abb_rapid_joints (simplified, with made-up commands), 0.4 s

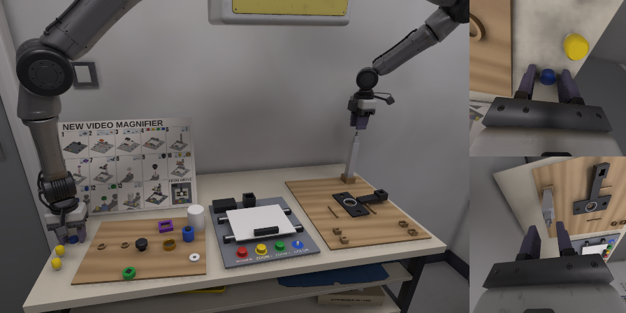R joints -21 81 -40 120 40 -47 -32, 183 -438 254, 0 0 -100, -100 9 0, 30. L joints -11 53 -61 52 96 -13 -25, 65 574 14, 0 -1 -100, 3 100 -1, 41. Torso joints 650. Base. Camera -713 288 584, 88 -24 -41, -25 -97 1
T_ROB_R: MoveAbsJ [-21.3,81.1,-40.4,119.9,39.8,-46.7,-32.4], v10, fine, tool0;
T_ROB_R: g_MoveTo 30.3;
T_ROB_L: MoveAbsJ [-11.0,53.4,-60.9,52.0,96.2,-12.8,-25.1], v10, fine, tool0;
T_ROB_L: g_MoveTo 40.7;
Set_torso [650.4];
Set_base [0.0,0.0,0.0];

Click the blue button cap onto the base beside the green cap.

T_ROB_L: MoveAbsJ [-11.1,53.1,-60.3,51.5,96.8,-13.0,-26.3], v10, fine, tool0;
T_ROB_L: g_MoveTo 16.7;
